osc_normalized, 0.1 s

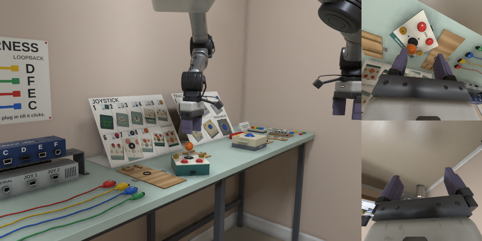R 537 87 247, 0 0 -100, 0 100 0, 94. L 49 241 168, 0 0 -100, -55 -83 0, 60. Base. Camera -45 -825 362, 5 99 -15, 100 -5 1

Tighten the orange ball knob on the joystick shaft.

[0.000, 0.000, 0.000, 0.000, 0.000, 0.000, -1.00, 0.009, -0.074, 0.020, 0.000, 0.000, 0.000, -0.28, 0.000, 0.000, 0.000]
